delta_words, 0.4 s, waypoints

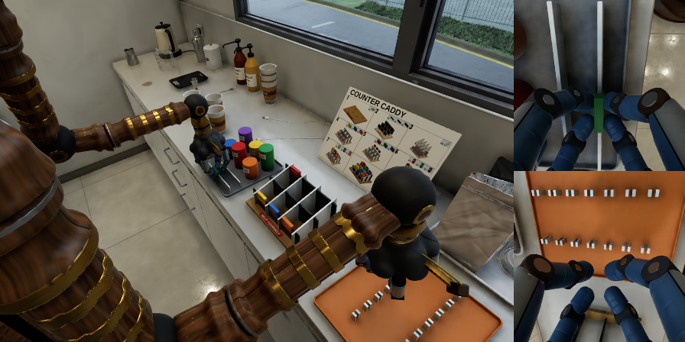R 232 585 334, 20 97 15, -96 16 23, 25, tips 0 -23 179, 22 0 178, 0 22 178, -23 0 178. L -231 739 887, 5 100 2, -21 3 -98, 19, tips 0 18 180, 19 -1 179, 1 -20 179, -20 0 179. Base. Camera 1641, -6 65 76, 100 9 0

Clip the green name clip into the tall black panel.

R right 0 tipaway 0 close 1t500500500i500500500m500501500r500500500 L up 8 tipaway 0 close 17t500495497i495501497m499504497r504499498 B500500500
